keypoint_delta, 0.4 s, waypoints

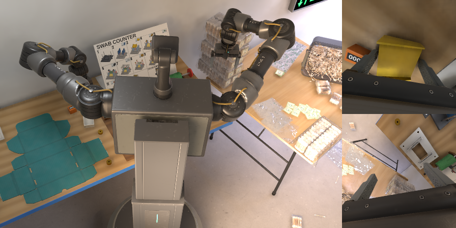R 330 1305 1410, 0 100 0, -100 0 0, 110. L -375 1535 1365, 0 100 0, 64 0 77, 96. Base. Camera 1557, 4 77 64, 100 -5 0

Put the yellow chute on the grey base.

R500500500 L500496500483500480517500521 B500500500
